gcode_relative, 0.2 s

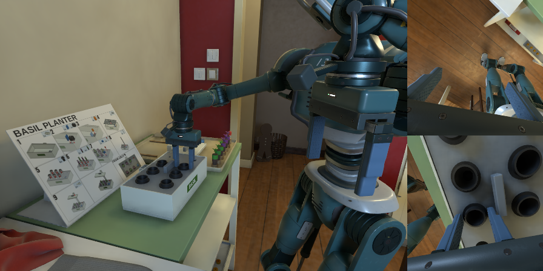R 461 -143 99, 0 0 -100, 90 -44 0, 43. L 253 329 293, 0 -1 -100, 0 -100 1, 110. Base. Camera 490 643 447, -12 -95 -30, -99 12 0

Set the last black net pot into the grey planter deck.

T1 G91 G1 X0.0 Y0.0 Z0.0 A0.0 B0.0 C0.0 S45.4
